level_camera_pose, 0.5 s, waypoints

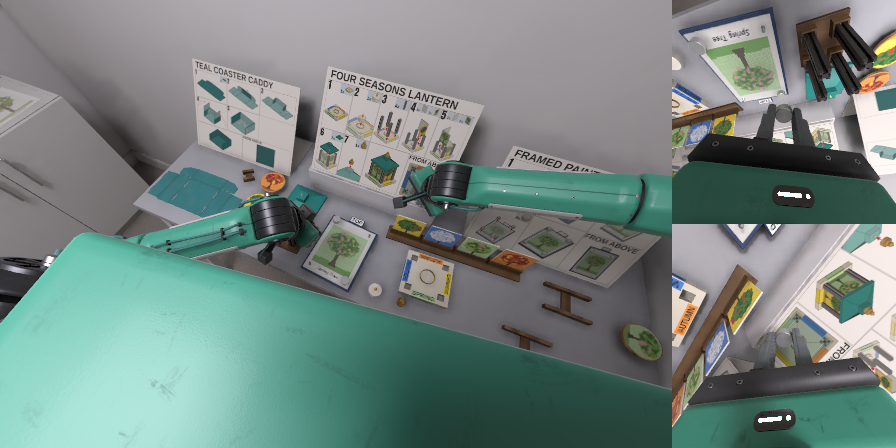R 223 593 430, -1 87 49, -50 -44 75, 24. L -67 601 343, 23 87 44, -68 -18 71, 24. Base. Camera 772, 0 87 50, 100 0 0
R556648358499587549450456575024 L483650336523587544432482571024 B500500500

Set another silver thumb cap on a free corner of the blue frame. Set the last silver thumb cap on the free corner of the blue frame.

R543650353499596528421482558001 L482655331513596526409501542000
